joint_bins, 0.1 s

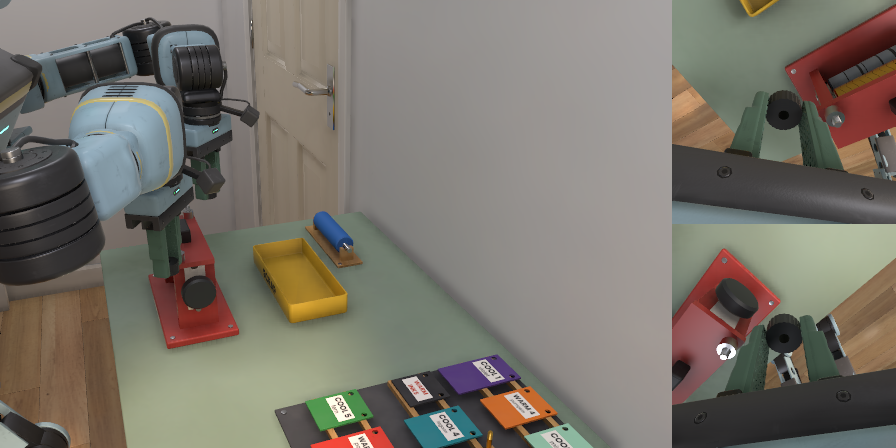R joints 129 32 -91 118 -81 90 -77, 414 -98 954, 0 0 -100, -29 -96 0, 29. L joints 128 42 -91 115 98 -92 46, 450 165 959, 0 0 -100, -46 -89 0, 28. Torso joints 378. Base. Camera 563 -938 1381, 9 91 -41, 100 -10 0

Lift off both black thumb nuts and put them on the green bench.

121 135 125 133 119 125 99 54 122 132 125 125 121 132 156 56 128 128 128 128
